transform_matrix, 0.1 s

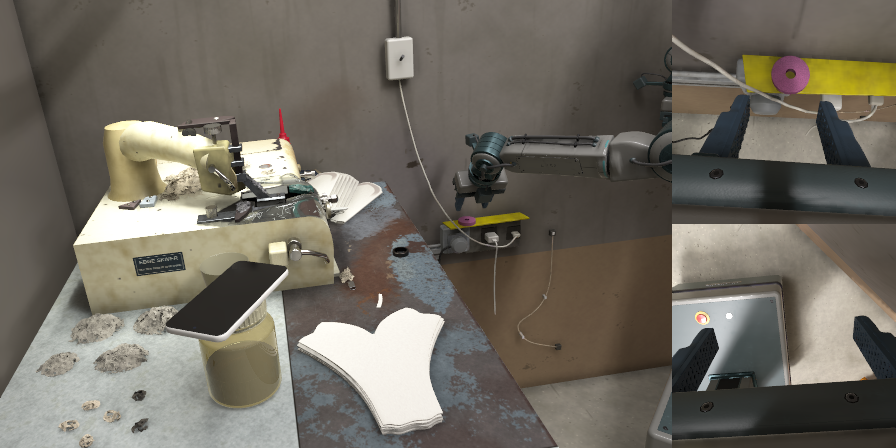R 359 -240 741, 0 0 -100, 0 -100 0, 110. L 712 107 650, 42 -45 -79, -73 -68 0, 54. Camera 117 1360 1212, 58 -71 -40, -79 -60 -8
right matrix: 1.000 0.000 -0.002 0.359 0.000 -1.000 -0.001 -0.240 -0.002 0.001 -1.000 0.741; gripper: 0.110
left matrix: 0.539 -0.730 0.420 0.712 -0.577 -0.683 -0.448 0.107 0.614 -0.001 -0.789 0.650; gripper: 0.054

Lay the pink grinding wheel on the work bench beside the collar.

right matrix: 1.000 0.000 -0.001 0.359 0.000 -1.000 -0.001 -0.240 -0.001 0.001 -1.000 0.741
left matrix: 0.539 -0.731 0.418 0.725 -0.577 -0.682 -0.449 0.084 0.614 0.001 -0.789 0.630
